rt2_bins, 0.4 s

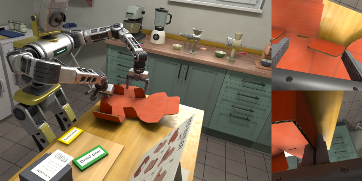R 383 13 53, -2 58 -81, -100 -4 0, 2. L 521 149 69, -2 0 -100, 100 1 -2, 105. Base. Camera 773 -940 648, -20 86 -47, 96 28 10

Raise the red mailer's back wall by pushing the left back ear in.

0 128 128 128 128 128 128 255 100 128 140 128 135 129 14 128 128 128
